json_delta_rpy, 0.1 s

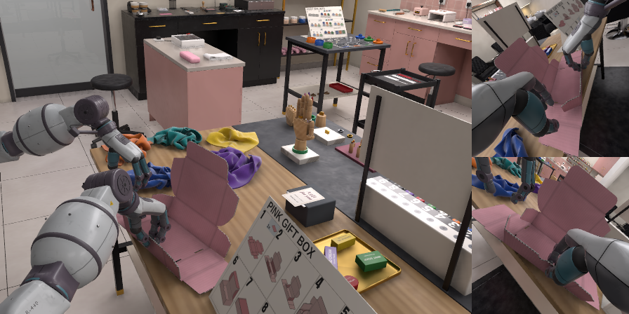R 472 -96 55, 0 0 -100, 93 36 0, 0, tips 22 52 151, 29 70 153, 6 68 153. L 479 131 111, -2 -5 -100, -74 68 -2, 35, tips 22 -30 153, 30 -86 154, 6 -85 154. Base. Camera 223 -1066 794, 42 80 -44, 89 -45 3

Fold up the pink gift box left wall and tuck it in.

{"right": {"position": {"x": -0.9, "y": -0.6, "z": -1.8}, "rotation": {"roll": -0.5, "pitch": -0.1, "yaw": -1.8}}, "left": {"position": {"x": -10.4, "y": 7.9, "z": -2.3}, "rotation": {"roll": -0.4, "pitch": 0.3, "yaw": 7.4}, "grip": 0.23, "thumb": {"thumb_x": 0.0, "thumb_y": -1.1, "thumb_z": 0.0}, "index": {"index_x": 0.0, "index_y": 1.2, "index_z": 0.0}, "middle": {"middle_x": 0.0, "middle_y": 1.1, "middle_z": 0.0}}}
